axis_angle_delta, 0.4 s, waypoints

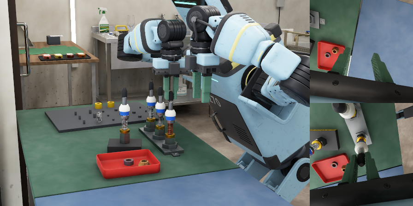R 349 93 189, 0 0 -100, -99 12 0, 16. L 354 323 241, 0 1 -100, 1 100 1, 46. Base. Camera 882 1385 531, -34 -91 -25, -94 35 1

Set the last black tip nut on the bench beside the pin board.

right position: 1.8 -3.9 3.0; rotation: -0.01 0.00 -1.00 11.5; gripper: 0.0
left position: -0.2 -2.0 0.0; rotation: -0.70 0.20 0.68 0.8; gripper: 3.2
base: 0.0 0.0 0.0
